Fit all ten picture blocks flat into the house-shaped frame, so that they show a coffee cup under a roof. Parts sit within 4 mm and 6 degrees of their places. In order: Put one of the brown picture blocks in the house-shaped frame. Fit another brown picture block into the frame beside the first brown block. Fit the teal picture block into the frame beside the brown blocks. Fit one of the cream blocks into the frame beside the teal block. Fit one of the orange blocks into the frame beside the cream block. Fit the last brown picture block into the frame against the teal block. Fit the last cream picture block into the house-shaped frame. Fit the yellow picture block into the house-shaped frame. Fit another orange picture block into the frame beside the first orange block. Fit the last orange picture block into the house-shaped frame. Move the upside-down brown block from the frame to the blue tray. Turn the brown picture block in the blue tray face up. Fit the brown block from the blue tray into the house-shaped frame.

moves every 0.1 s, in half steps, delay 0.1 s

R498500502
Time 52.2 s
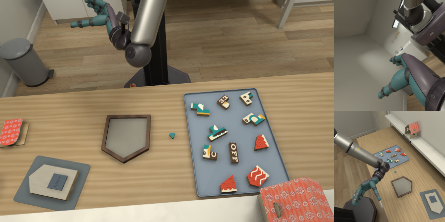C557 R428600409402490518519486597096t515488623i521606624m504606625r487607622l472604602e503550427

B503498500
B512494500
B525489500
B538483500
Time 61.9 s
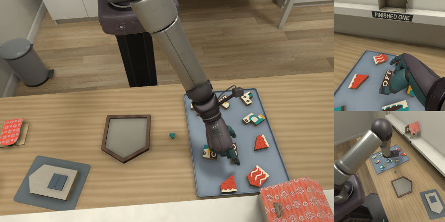C557 R548673326554584499497500400056t515498625i515595625m506544574r490540566l478539560e481552365

hold
hold
hold
hold
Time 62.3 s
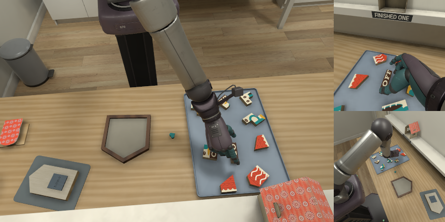C557 R547673326554584499497500400056t515498625i515595625m506544574r490540566l478539560e481552365

R499508504
R501518506
R501528506
R499534504
R497536504
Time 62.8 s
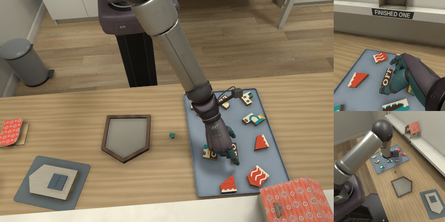C557 R548676327554584499497500400056t515498625i515595625m506544574r490540566l478539560e481554364

R498532502
R498522502
R498512502
hold
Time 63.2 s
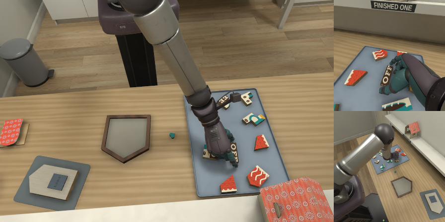C557 R548681327554584499497500400056t515498625i515595625m506544574r490540566l478539560e482559363

hold
hold
hold
R498498502498500498500t500511500i500488500
hold
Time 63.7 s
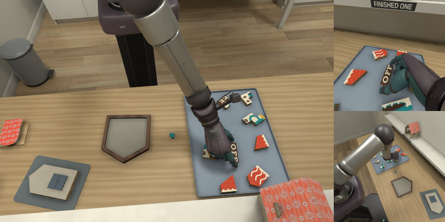C557 R548681327554584499497500400055t515499625i515594625m506544574r490540566l478539560e482560363

Rt500510500i500490500
Rt499500500i500498500
Rt500505500i500493500m500500498r500500498l501500499
R498494500t501511500i501488500m500500497r500500497l501500497
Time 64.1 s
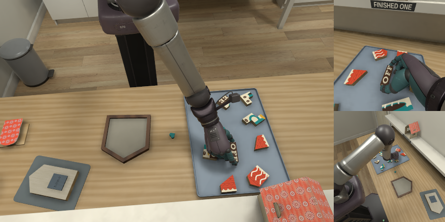C557 R548681327555583498497500400047t515504625i515587625m506544574r490540566l478539560e481560362

R498476502t501513500i501488500m500500497r500500497
R493452503t500514500i501486500m500500497r500500497l501500497
R473436511500506502500m500500497r500500497
R445432522500516502500m500500497r500500497l501500498
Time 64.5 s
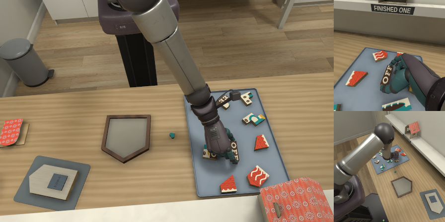C557 R547678327555583498497500400045t515505625i515586626m506544570r490540562l479539556e481558363

R405442537502538500500t501514500m500500497r500500497l500500498
R372456551500558500500
R348472560500576500500m500500497r500501497l500500498
R335484566500586500500
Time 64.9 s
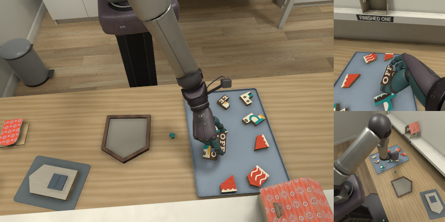C557 R534669332554584488478500403045t515505625i515586626m506544567r490540559l479539554e478547367

R330492567500590500500m500500497l500501498
R328498567500592500500
R328500567500592500500m500501498r499501499l500501499
R330500567500592500500
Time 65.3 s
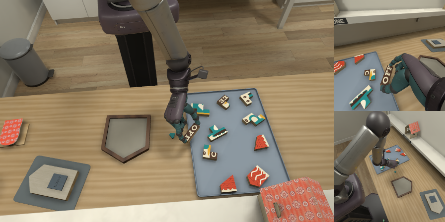C557 R508668341543583465436501423045t515505625i515586626m506544564r490541557l479540552e477543368

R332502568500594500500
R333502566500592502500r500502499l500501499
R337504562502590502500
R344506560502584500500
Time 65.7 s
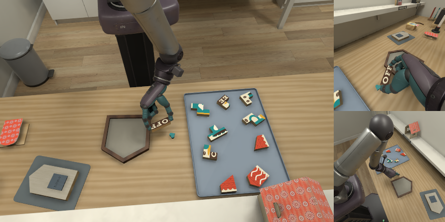C557 R482668350522583449408501462046t515505625i515586626m506545563r490543556l478541551e473545366

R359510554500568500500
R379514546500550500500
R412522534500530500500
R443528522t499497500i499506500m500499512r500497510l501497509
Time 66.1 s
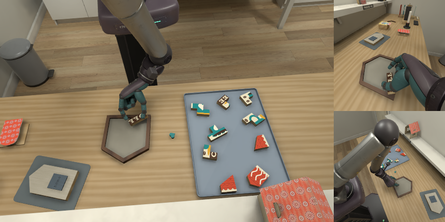C557 R460669357503584445400501496028t516517625i516574626m506545563r490543556l478542550e465547364

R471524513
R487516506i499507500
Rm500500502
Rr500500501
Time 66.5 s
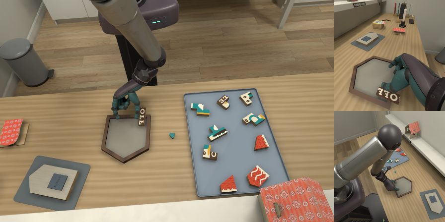C557 R455673359501584445400501500035t515513625i515581626m506544574r490540565l479539559e462551362

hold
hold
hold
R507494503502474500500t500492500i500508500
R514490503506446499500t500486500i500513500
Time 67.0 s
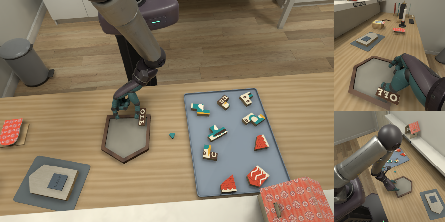C557 R455673359501584445400501500035t515512625i515581626m506544574r490540566l479539559e462551362

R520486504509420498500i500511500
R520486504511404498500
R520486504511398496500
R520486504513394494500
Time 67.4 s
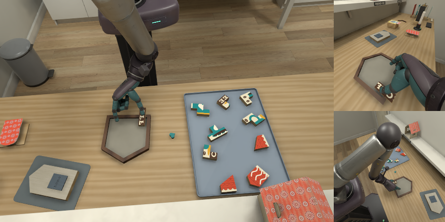C557 R458672359519585452406502467055t515499625i515594626m506543574r490540566l479539559e462549363

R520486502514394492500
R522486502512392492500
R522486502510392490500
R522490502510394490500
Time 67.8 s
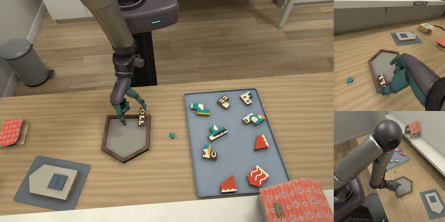C557 R463670360543587475437508423056t515498625i515594626m506543574r490540566l479539559e454542367

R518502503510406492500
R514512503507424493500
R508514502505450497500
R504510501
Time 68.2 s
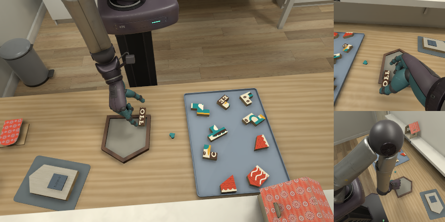C557 R466669361552585504484515402056t515498625i515594626m506543574r490540566l479539559e443537371

hold
R500500500500496498500
hold
hold
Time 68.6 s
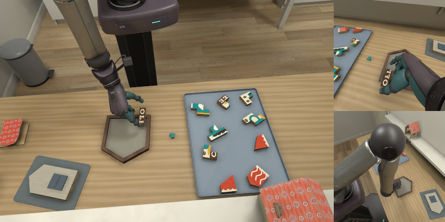C557 R467671361552585511495516401056t515498625i515594626m506543574r490540566l479539559e441538371

hold
R499522504503502496500
R498542508504502491500
R498552510
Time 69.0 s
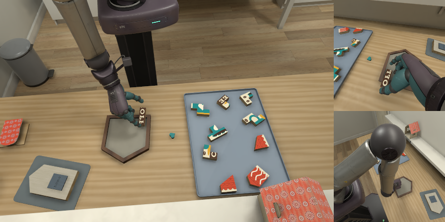C557 R467671361553584512495517401056t515498625i515594626m506543574r490540566l479539559e440538371

R498544508
R498528508
hold
hold
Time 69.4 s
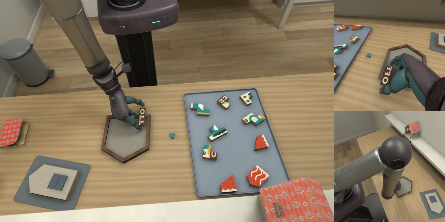C557 R467678362556582513496518402056t515498625i515594626m506543574r490540566l479539559e437547367

R500500502
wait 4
R502500500
hold
hold
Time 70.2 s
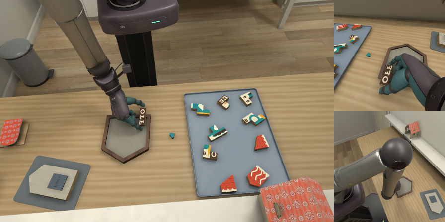C557 R467679362556582513495518402056t515498625i515594626m506543574r490540566l479539559e436548367

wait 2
R500498502500502498500t500510500i500490500
Ri500489500
Rt500510500i500490500
Rt500499500i500501500
